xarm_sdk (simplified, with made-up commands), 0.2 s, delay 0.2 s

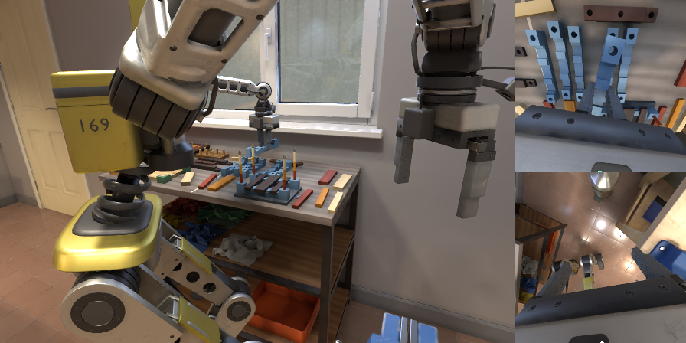R 398 -284 231, 0 0 -100, 0 -100 0, 110. L 345 486 111, 0 0 -100, 63 -78 0, 21. Base. Camera 86 -614 402, 19 93 -33, 98 -21 -4
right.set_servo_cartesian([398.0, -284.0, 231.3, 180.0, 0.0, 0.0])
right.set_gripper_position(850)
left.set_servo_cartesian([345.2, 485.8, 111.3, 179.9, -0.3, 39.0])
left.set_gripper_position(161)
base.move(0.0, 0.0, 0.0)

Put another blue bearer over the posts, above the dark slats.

right.set_servo_cartesian([398.0, -284.1, 231.3, 180.0, 0.0, 0.0])
left.set_servo_cartesian([345.4, 449.6, 183.1, 180.1, 0.2, 21.2])
left.set_gripper_position(4)
base.move(-0.3, -0.1, 0.0)
